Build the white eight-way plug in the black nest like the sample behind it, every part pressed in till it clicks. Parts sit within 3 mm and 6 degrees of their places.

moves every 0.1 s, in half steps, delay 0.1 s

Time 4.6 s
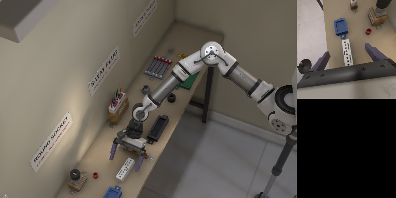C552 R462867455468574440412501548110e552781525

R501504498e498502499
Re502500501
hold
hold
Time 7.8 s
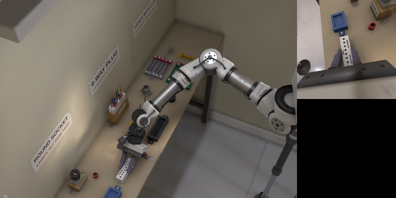C552 R463874454467573440413501549027e555803533

R500488500499504502500
R499466502499510502500e514514515
R502454504500518500500e517480514
R504458508500528500500
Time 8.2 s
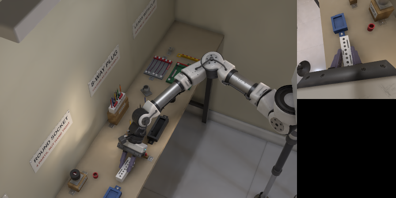C552 R463869454463573442416501555027e558807536

R508468513500536500500
R512476518500538500500
R515484520500540500500e507384476
R517494522500540500500e508412479
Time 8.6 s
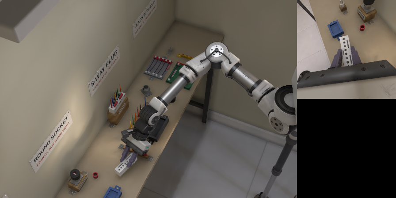C552 R464864458451573453431501572027e560786535

R518498520500540500500e515472503
R515500523500540500500e518520523
R511498525500542500500e516534526
R511496525499542502500e510528517
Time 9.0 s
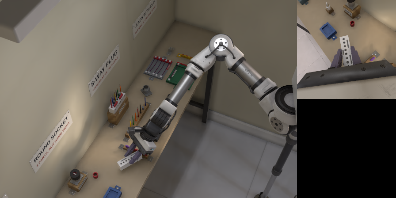C552 R468864462440574469454500589027e563785537

R513496524499542502500e506514509
R514498525499540502500e500512503
R514498522500540500500e498514503
R515500523500540500500e492516497
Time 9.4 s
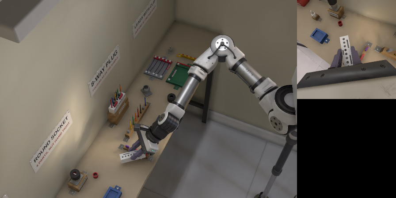C552 R471864467433573487481500598027e564788539

R515500523500540500500e487512491
R515500523502540501500e484508488
R515500523502540501500e482506487
R515500523500540500500e482508487
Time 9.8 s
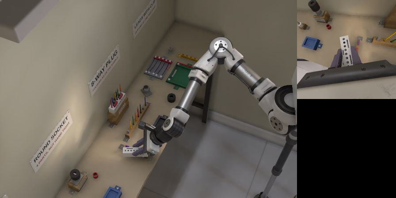C552 R474864472432573507510500600027e562790537

R514500525500540500500e480504483
R514500525500540500500
R515500523500540500500
R515500523500540500500
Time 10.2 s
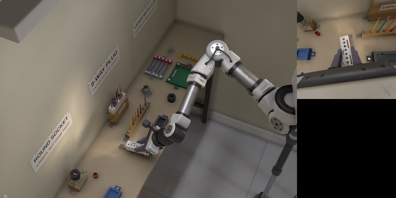C552 R477864477437573526537500593027e558791534

R515502523501540498500
R514500525501540498500
R516500526502540501500
R517500524502540501500
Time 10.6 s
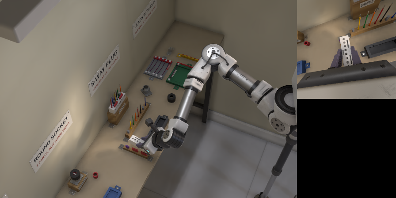C552 R481864482447573543562499578027e554793531

R515500523500540500500e483504483
R515500523500540500500
R514500525502540501500
R515502523500540500500
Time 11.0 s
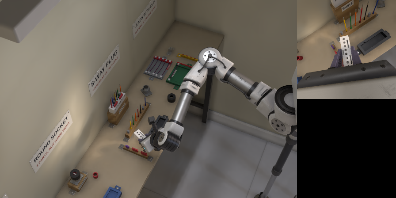C552 R484864487461573556582499558027e550795527

R516500526500540500500e487484481
R516500526500540500500e483460468
R514498525502540501500e485460470
R515500523500540500500e488484479
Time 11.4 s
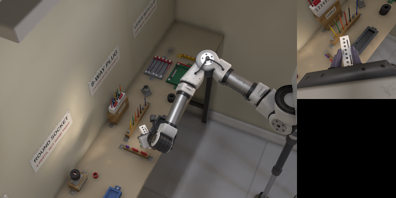C552 R487864492478572565595499532027e547790523

R516502526501540498500e491482481
R516500526500540500500e491484481
R517498524500540500500e494498491
R517500524500540500500e496494492
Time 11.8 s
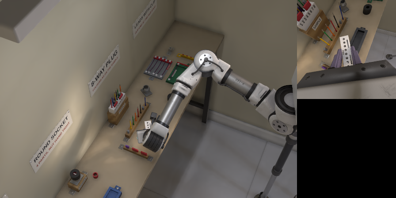C552 R490864497498572569600499504027e546788520

R516502526500540500500e493486485
R514500525502540501500
R516500526502538501500e498500496
R519502528500538500500e499492494
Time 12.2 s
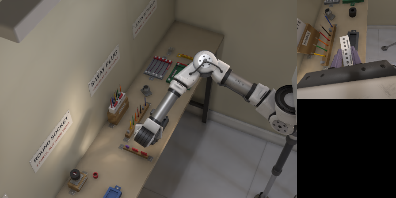C552 R494864502517572567597500475027e545787518

R521504532500534500500e503488500
R523510533500522500500
R521512530500510500500
R511510515
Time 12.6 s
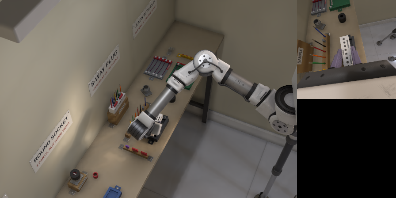C552 R498866508531572562590499457027e547786520

R502504504
hold
hold
hold
